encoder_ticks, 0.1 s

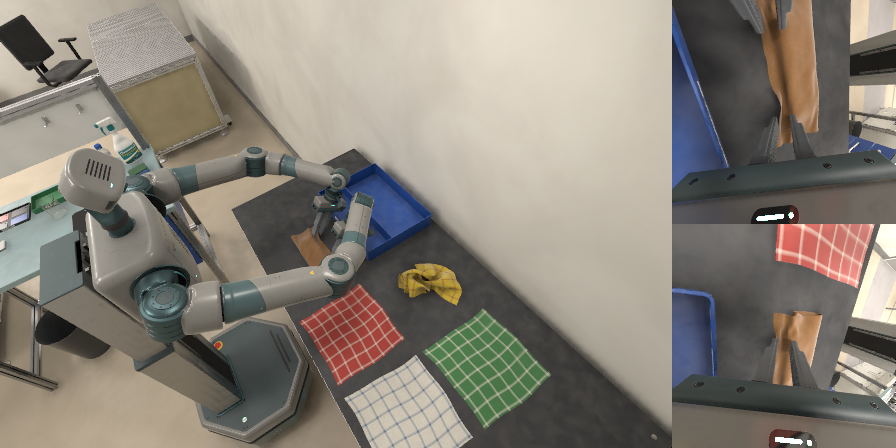R joints 71 13 -85 62 98 -103 -39, 575 -68 31, -55 0 -84, -84 0 55, 22. L joints 72 15 -87 63 99 -102 -40, 578 89 31, -54 0 -84, -84 0 54, 22. Torso joints 751. Base. Camera 322 -797 1150, 23 60 -77, 85 -50 -13
2852,2191,1081,2752,3165,875,1604,22,2863,2218,1060,2766,3180,887,1588,22,751,0,0,2048

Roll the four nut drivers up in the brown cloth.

2853,2191,1082,2752,3163,876,1603,22,2864,2215,1060,2760,3180,886,1585,22,751,0,0,2048
